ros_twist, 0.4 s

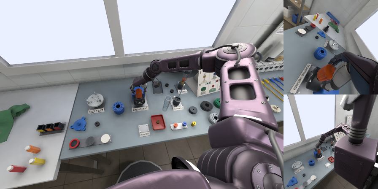R 506 -133 135, 0 -2 -100, 35 94 -1, 49, tips 13 8 105, 20 70 106, 5 70 106, -9 34 56, -18 33 50. Base. Head -18 52. Camera 122 -27 619, 59 -19 -79, -31 -95 0

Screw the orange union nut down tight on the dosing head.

twist: {linear: {x: 0.001, y: -0.001, z: 0.001}, angular: {x: -0.01, y: 0.02, z: 1.87}}
gripper: {position: 0.050}
thumb: {thumb_x: 0.000, thumb_y: 0.000, thumb_z: 0.000}
index: {index_x: 0.000, index_y: 0.000, index_z: 0.000}
middle: {middle_x: 0.000, middle_y: 0.000, middle_z: 0.000}
ring: {ring_x: 0.000, ring_y: 0.000, ring_z: 0.000}
little: {little_x: 0.000, little_y: 0.000, little_z: 0.000}
cmd_vel: {linear: {x: 0.000, y: 0.000}, angular: {z: 0.000}}
head: {pan: 0.00, tilt: 0.00}
